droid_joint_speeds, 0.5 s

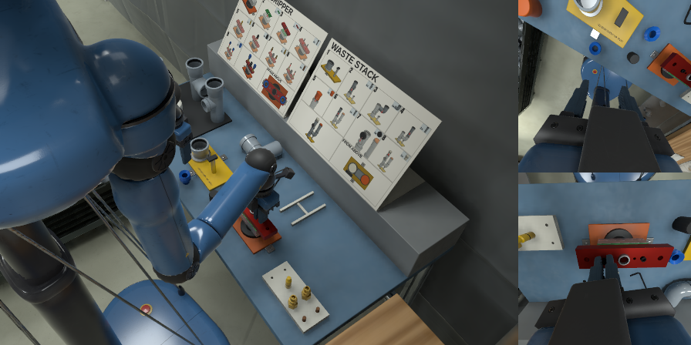R joints -13 -4 100 0 -97 -167, 403 -143 110, 0 0 -100, 1 100 0, 9. L joints -18 -12 124 0 -113 28, 338 132 201, 0 0 -100, 18 -98 0, 57. Torso joints 795. Base. Camera -120 -689 1204, 44 47 -77, 72 -69 0

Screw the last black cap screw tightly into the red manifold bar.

[0.00, 0.00, -0.02, 0.00, 0.02, 0.42, 1.00, 0.00, 0.00, 0.00, 0.00, 0.00, 0.00, 0.40, 0.000, 0.000, 0.000, 0.000]
